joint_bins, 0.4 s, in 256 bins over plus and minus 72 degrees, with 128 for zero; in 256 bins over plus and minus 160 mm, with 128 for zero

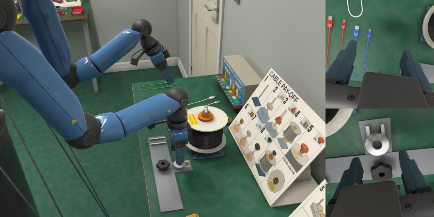R joints -29 16 75 0 -91 25, 472 6 871, 0 0 -100, 7 -100 0, 58. L joints 16 0 118 7 -95 -14, 494 308 1019, 42 0 -91, 0 -100 0, 70. Torso joints 802. Base. Camera 325 -858 1630, 10 83 -54, 99 -14 -4

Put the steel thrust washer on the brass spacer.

128 130 120 128 134 128 157 128 128 128 128 128 128 189 128 128 128 128
